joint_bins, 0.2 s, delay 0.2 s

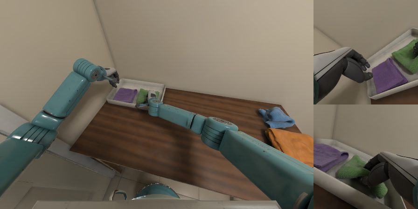R joints 60 -1 -77 57 -9 -47 104, 653 64 831, 40 34 -85, 91 -20 35, 13, tips 15 33 124, 21 61 125, 4 61 125. L joints 55 31 -34 92 27 -73 29, 648 239 972, 20 -1 -98, -98 4 -20, 16, tips 15 -31 124, 21 -62 125, 4 -62 125. Torso joints 301. Base. Head 0 49. Camera 149 0 1353, 66 0 -75, 0 -100 0

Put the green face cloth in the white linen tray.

135 128 126 125 155 128 118 85 128 127 128 128 129 128 128 132 128 128 128 128 128 128 128 128 42 128 128 128 128 128 128 128 128 128 128 128 128 128 128 128
